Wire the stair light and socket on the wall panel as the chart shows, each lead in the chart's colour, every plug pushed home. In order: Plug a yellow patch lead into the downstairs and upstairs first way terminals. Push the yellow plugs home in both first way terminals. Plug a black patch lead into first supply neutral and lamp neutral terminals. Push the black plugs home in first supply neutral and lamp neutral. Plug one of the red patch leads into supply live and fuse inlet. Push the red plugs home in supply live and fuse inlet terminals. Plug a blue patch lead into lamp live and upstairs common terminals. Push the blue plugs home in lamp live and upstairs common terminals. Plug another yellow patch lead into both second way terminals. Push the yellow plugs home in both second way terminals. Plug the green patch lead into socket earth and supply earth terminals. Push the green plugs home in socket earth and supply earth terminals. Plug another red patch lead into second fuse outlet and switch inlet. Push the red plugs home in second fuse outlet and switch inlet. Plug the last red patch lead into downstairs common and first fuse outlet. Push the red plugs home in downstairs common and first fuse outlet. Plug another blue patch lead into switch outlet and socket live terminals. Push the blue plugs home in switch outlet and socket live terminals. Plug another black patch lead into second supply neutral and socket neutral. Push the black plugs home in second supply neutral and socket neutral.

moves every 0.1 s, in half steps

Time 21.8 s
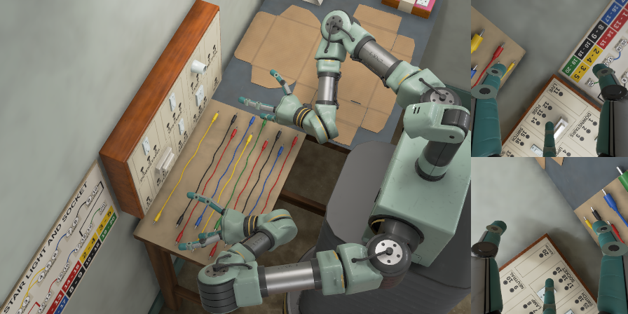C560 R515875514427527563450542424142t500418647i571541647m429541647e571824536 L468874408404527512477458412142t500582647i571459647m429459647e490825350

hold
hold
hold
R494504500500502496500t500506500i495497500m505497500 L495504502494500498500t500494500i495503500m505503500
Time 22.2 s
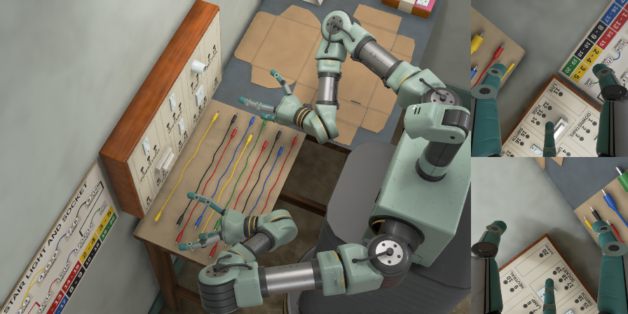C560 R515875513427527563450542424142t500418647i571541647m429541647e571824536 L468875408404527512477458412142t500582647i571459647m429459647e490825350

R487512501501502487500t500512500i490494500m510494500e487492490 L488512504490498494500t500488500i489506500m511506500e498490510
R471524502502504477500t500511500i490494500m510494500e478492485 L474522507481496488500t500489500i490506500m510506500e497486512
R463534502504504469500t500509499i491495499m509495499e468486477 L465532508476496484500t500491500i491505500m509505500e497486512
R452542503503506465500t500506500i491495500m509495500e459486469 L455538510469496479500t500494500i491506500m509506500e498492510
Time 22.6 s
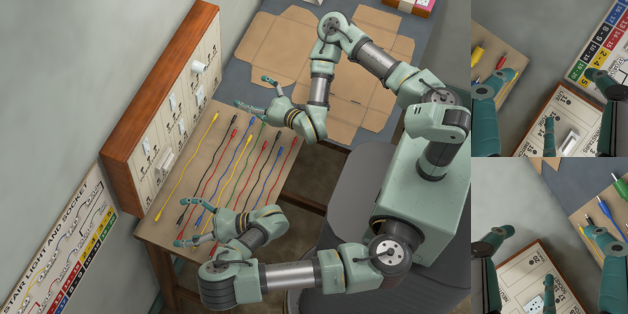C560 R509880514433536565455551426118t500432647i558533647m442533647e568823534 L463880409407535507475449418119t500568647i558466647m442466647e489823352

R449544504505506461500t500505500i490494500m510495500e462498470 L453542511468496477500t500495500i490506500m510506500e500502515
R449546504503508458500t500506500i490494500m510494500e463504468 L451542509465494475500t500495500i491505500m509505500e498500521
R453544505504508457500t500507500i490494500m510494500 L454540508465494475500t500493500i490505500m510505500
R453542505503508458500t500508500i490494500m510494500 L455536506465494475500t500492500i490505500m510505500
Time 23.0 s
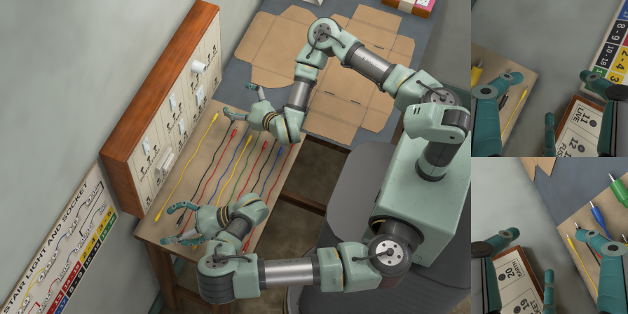C560 R500889515448550570467563430095t500440647i546526647m454526647e561823527 L453888410413549494469436429096t500560647i546473647m454473647e489823356

R455538506503508458500t500508500i490494500m510494500 L455534506465494475500t500492500i490506500m510506500
R457534505503508458500t500508500i490494500m510494500 L455532504464494477500t500492500i490506500m510506500
R458532503502506456500t500508500i489494500m510494500 L458530503464496477500t500492500i490506500m510506500
R458530503503506458500t500509500i489494500m511494500 L458528503466496476500t500492500i489506500m511506500
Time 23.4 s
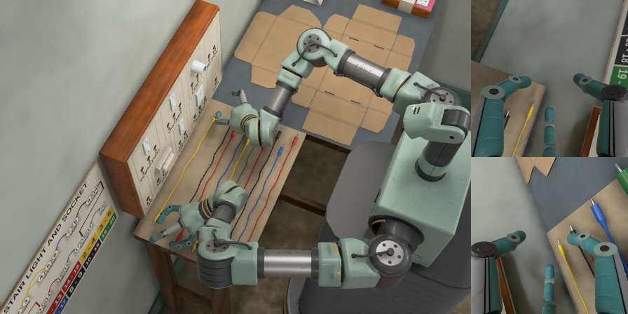C560 R492897517466559573482572433069t500450647i534519647m466520647e553824519 L445895411422558478461427444071t500550647i535480647m465480647e489822364

R460528504503506458500t500511500i489494500m511494500 L459526501466494476500t500489500i489506500m511506500
R462524504503508458500t500512500i490495500m510494500 L459522501466494476500t500488500i490506500m510506500
R464520503503508460500t500512500i495497500m505497500 L463518501466494478500t500488500i495503500m505503500
R470514501502506467500t500512500i497498500m504498500 L470514501471496480500t500487500i496503500m504503500
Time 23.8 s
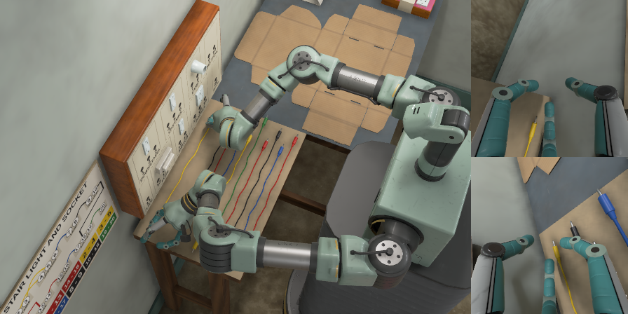C560 R485902517486564576498576435044t500465647i524514647m476514647e546828508 L437900410432563463452423458046t500536647i524486647m476486647e489823373

R478510500502504473500t500503499i498498499m502499499 L478510500478498485500t500496499i497502499m503502499
R487504499502502484500t500506498i489494496m511494496 L487504499487498490500t500493498i489507496m511507496
R496500500501500492500t500504500i499500500m501500500 L494500500t500496500i499500500m501500500
Rt500503501i502501501m498501501 L500496500496500499500t500494499i494503498m506503498
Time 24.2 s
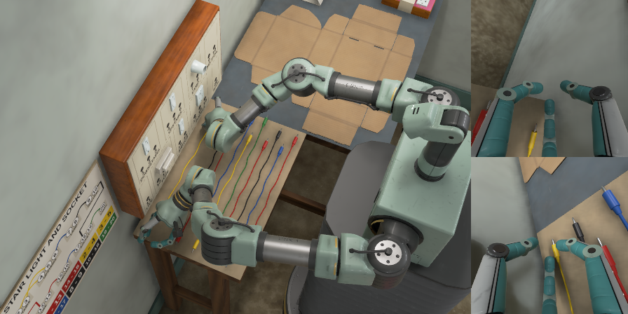C560 R482903518494564576505577436032t500472646i519511645m481511645e542832500 L435901410436564457448423464031t500528646i519489646m481489646e490826379

R502496501500500500500t500503501 Lt500488496i489506494m511506494
Lt500499500i504498501m496498501
hold
hold
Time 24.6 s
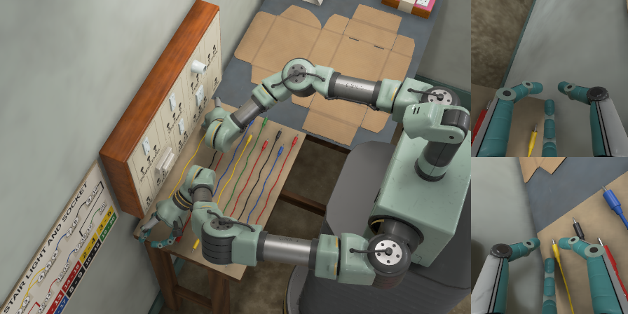C560 R482903518494564576505577436036t500474647i522513647m478513647e542832500 L435901410436563456447423465031t500525646i520488646m480488646e490826379

Lt500502501
hold
hold
R504496501
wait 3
R502500501t500504500i496498500m504498500
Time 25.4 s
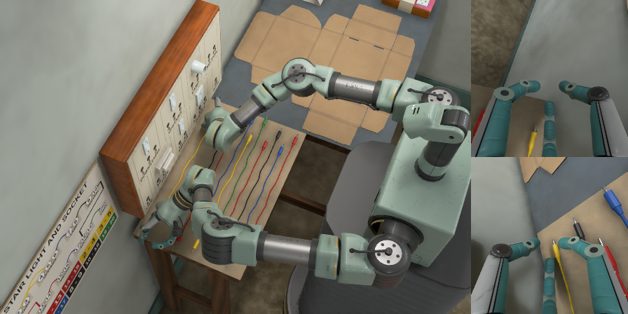C560 R482903518494564576505577436036t500474647i522513647m478513647e542832500 L435901410436563456447423465036t500526646i522487646m478487646e490826379

R497504501t500504499i495497498m505497498
R493510502t500512495i485491493m515491493
R488512502500498500500t500503499i496498499m504498499
R488514502t500508497i490494496m510494496
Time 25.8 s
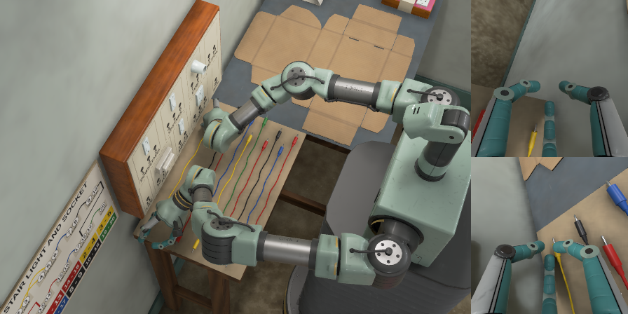C560 R480905518494564576505577436014t500483644i512507643m488507643e542834498 L435901410436563456447423465036t500526646i522487646m478487646e490826379

R491516501t500497502i502502502m498501502
R499514497500504500500t500496502i506504503m494503503
R506510496499510502500
R514506491497520501500
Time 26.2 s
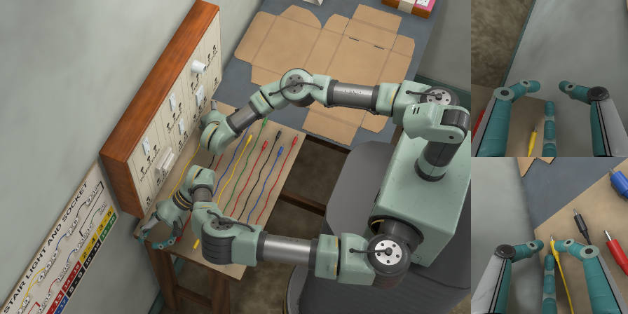C560 R479908518496564577504577436023t500480646i516510646m484509646e541837494 L435901410436563456447423465036t500526646i522487646m478487646e490826379

R520500487496528500500t500499501i502501501
R525490486496530500500
R524482488496526500500
R523472492498512499500
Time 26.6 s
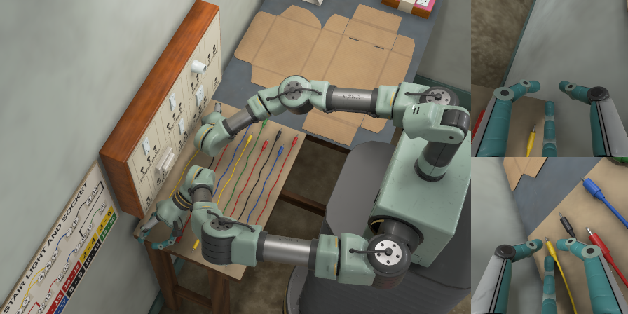C560 R483908516508566574492575434026t500479647i518511647m482510646e540839490 L435901410436563456447423465036t500526646i522487646m478487646e490826379

R521466495500498500500
R518472498502492501500
R513482499
R509492499500498500500
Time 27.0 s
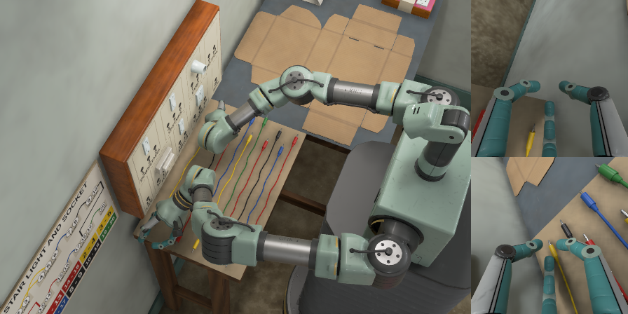C560 R485904515507566575493575434026t500479647i518511647m482510646e541834495 L435901410436563456447423465036t500526646i522487646m478487646e490826379

R504494500 L503498499
hold
hold
hold
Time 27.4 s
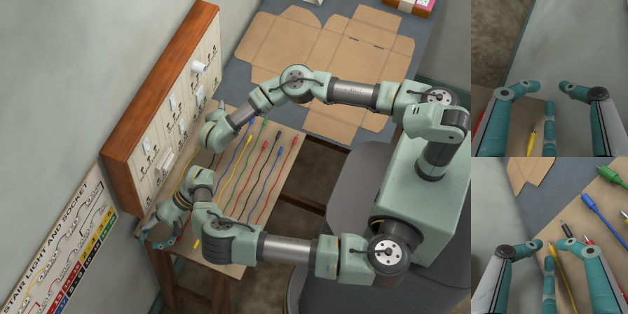C560 R485903515507566575494575434026t500479647i518511647m482510646e541834496 L435901410436563456447423465036t500526646i522487646m478487646e490826379

R501500503500498500500t500503500i498499500m502499500
R498504506t500503499i496498499m503499499
R493508508502496501500t500508497i490494496m510495496
R487512510503494499500t500502499i497498499m503499499
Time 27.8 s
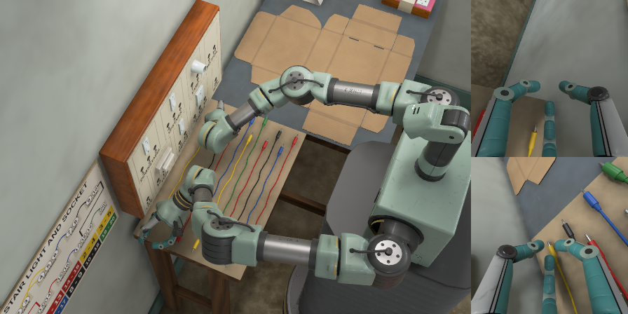C560 R484904516506566575494575434018t500483646i514508646m485508645e541835495 L435901410436563456447423465036t500526646i522487646m478487646e490826379

R487514512503492499500t500505498i494497497m506497497
R487518510t500497502i504502502m496502502
R493518508
R499516504499498502500
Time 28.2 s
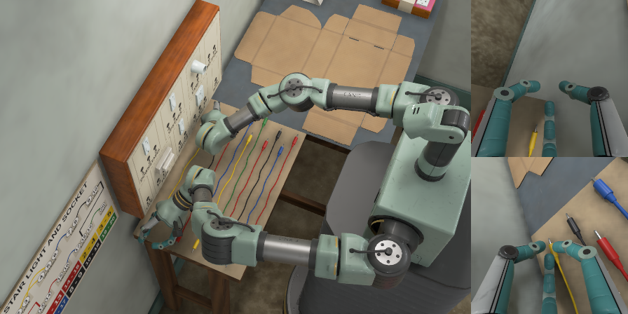C560 R481908518504565576497576435016t500483646i513508646m486507645e541839492 L435901410436563456447423465036t500526646i522487646m478487646e490826379

R502514501m497502502
R504510500t500499500m499503501
hold
R506502500500500500500i501503501m499503501
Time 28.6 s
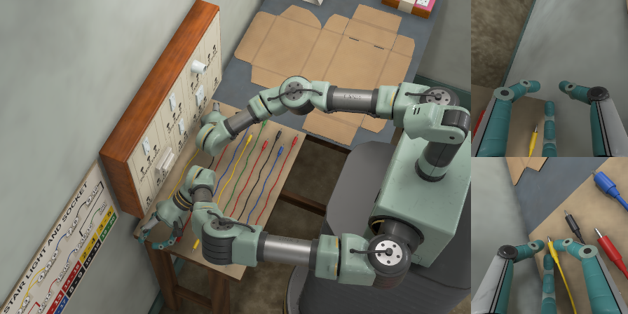C560 R481910518503565576497576435019t500482647i515507646m485507646e541840491 L435901410436563456447423464036t500526646i522487646m478487646e490826379

Rm499504502
Ri501504501
Rm498505502
R506502502t500505500i492497500m508497500
Ri486494493m515494492
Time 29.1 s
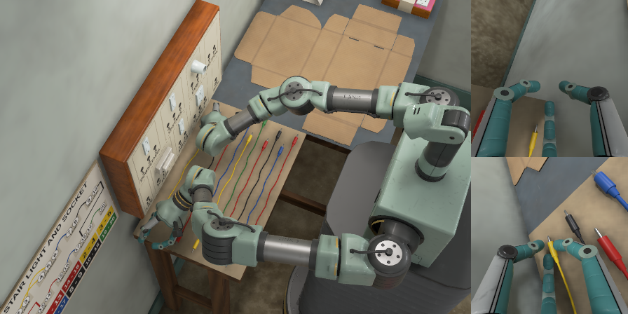C560 R481910518503565576497576435017t500482647i515506646m486506646e541840491 L435901410436563456447423465036t500526646i522487646m478487646e490826379

Ri487495493
Ri491499495m510499494
Ri493502497m508502497
Rm507502498
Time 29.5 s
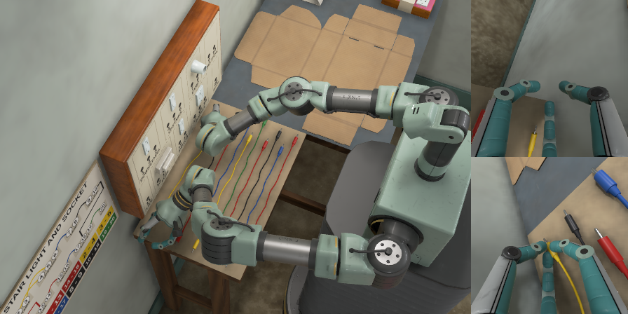C560 R481910518503565576497576435008t500486647i511503644m490503643e541841491 L435901410436563456447423465036t500526646i522487646m478487646e490826379

hold
hold
hold
hold
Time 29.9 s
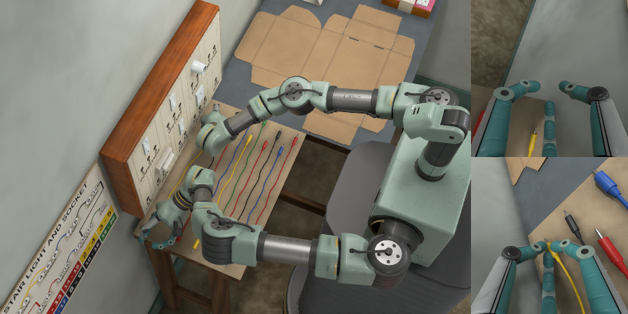C560 R481910518503565576497576435008t500486647i511504644m490504644e541841491 L435901410436563456447423465036t500526646i522487646m478487646e490826379

R503490497
R503482497
R500472496499496504500
R497468497497490507500e502470527
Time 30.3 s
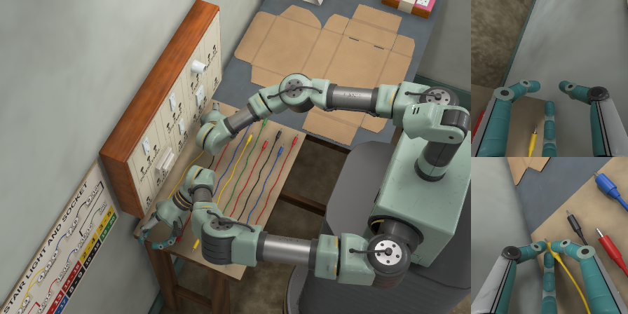C560 R480907518502566575497575434009t500486647i512505645m490505644e541839492 L435901410436563456447423465036t500526646i522487646m478487646e490826379

R494472498496480511500e508464544 L505496504
R491478501493474517500 L507496509
R488484502492468520500 L510498519
R487486501489466522500 L512500529
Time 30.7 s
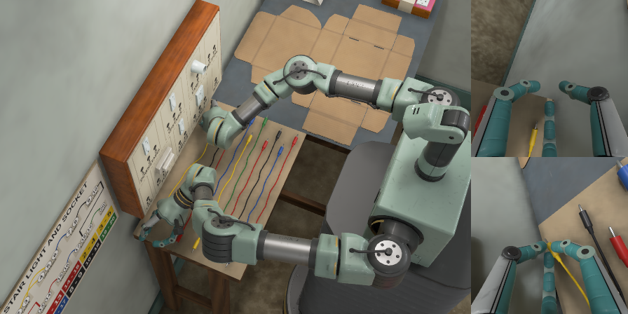C560 R477904518482568572501573431009t500486647i512505645m490505644e544832502 L435902412436563456447423465036t500526646i522487646m478487646e491826380

R488486497489464523500 L516500536
R488484493489464523500 L519500544
R489482489489464523500 L520500547
R490480487490464524500 L522502547
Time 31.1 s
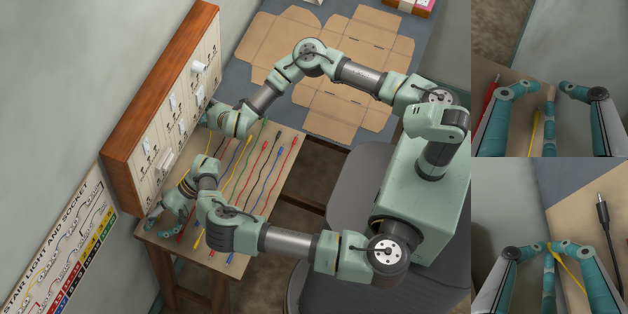C560 R474902516457568560507568427009t500486647i512505645m490505644e550829514 L438902421436563456447423465036t500526646i522487646m478487646e492828387

R492480486491464522500 L521502545
R495480485491466522500 L519502544499500502500
R497480486491472518500 L517500539e519510544
R498484488493478512500 L514500531
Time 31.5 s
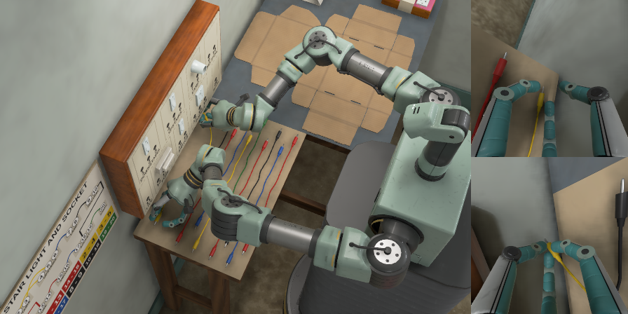C560 R472899513438564546513566426009t500486647i512505645m490505644e558828524 L441903429436563456448422465036t500526646i522487646m478487646e495830395

R499490491497488507500 L510498519
R500494494
hold
hold
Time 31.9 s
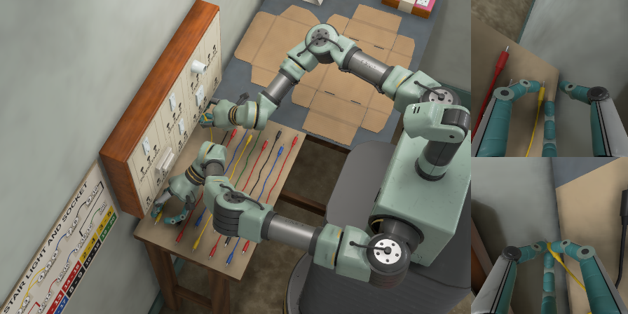C560 R472898513435563543514565426009t500486647i512505645m490505644e559828525 L442903430436563456448422465036t500526646i522487646m478487646e496830397

hold
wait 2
L501496496
hold
hold
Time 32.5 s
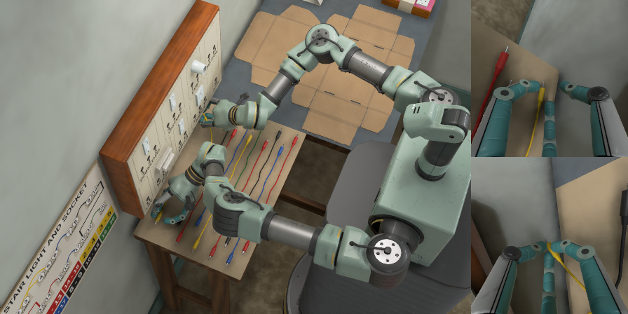C560 R472898513435563543514565426009t500486647i512505645m490505644e559828525 L442903430436563456448422465036t500526646i522487646m478487646e496830397

hold
L500500500502498501500t500496500i497502500m503502500
L499504504502496501500i496502500m504502500
L495510507t500498500i498501500m502501500
L494514509501496498500t500494498i492504497m508504497
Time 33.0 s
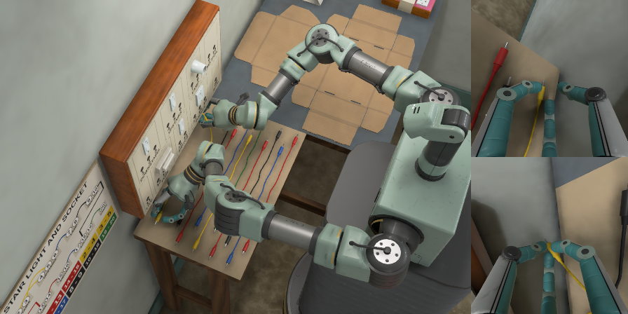C560 R472898513435563543514565426009t500486647i512505645m490505644e559828525 L441905431436563455449422463029t500523646i519489646m481489646e497832399

L494516509501494498500t500498500i499501500m501501500
L495514507t500495498i494504497m506504497
L503512503502492501500t500502501i502499501m498499501
L510510497503486499500t500502501
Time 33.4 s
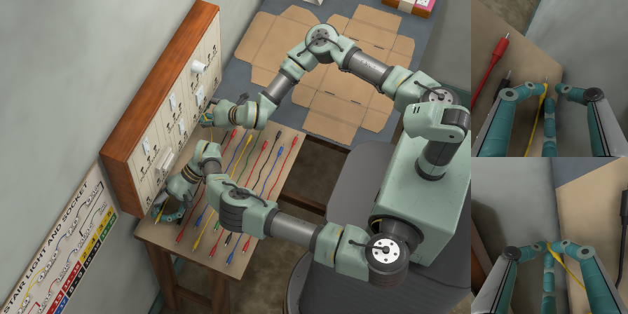C560 R472898513435563543514565426009t500486647i512505645m490505644e559828525 L440908433439564453450423461021t500520646i516491645m484491645e500836402

L521504495503474497500i503498502m497498502
L529500492503466497500
L530490490503466497500
L528482489503474497500
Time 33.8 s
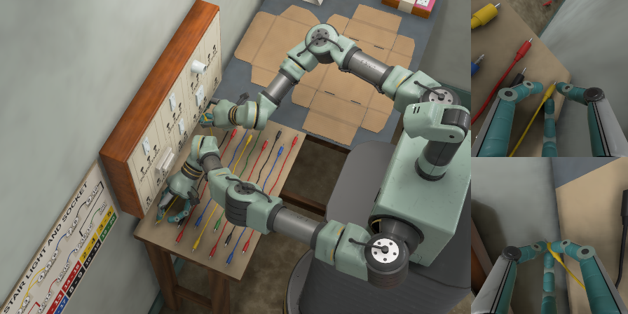C560 R472898513435563543514565426009t500486647i512505645m490505644e559828525 L445908432450566443457425450026t500521646i518490647m482490647e503838408

L521472489501492498500
L520468487499508502500
L513472488499512502500
L511482489499510502500
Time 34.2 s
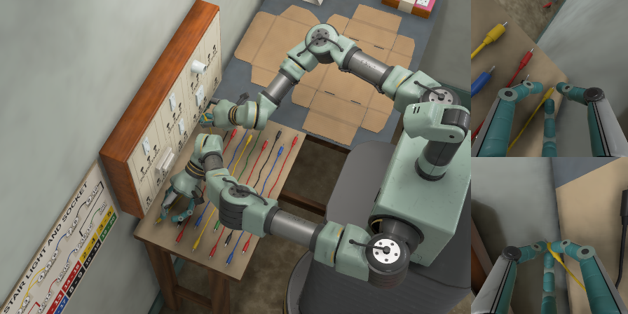C560 R472898513435563543514565426009t500486647i512505645m490505644e559828525 L447904430449566445456425451026t500521646i518490647m482490647e500833403

hold
hold
hold
hold
hold
